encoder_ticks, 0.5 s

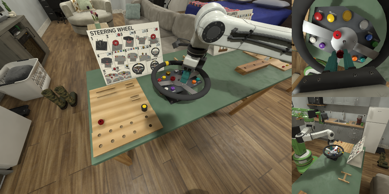R joints 71 88 -84 122 92 -96 -163, 773 -146 129, 0 0 -100, 56 -83 0, 23. Torso joints 378. Base. Camera 512 166 437, 58 -24 -78, -39 -92 0
2852,3053,1096,3435,3092,954,197,23,378,0,0,2048

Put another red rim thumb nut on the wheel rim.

2852,3040,1082,3436,3075,960,195,13,378,0,0,2048
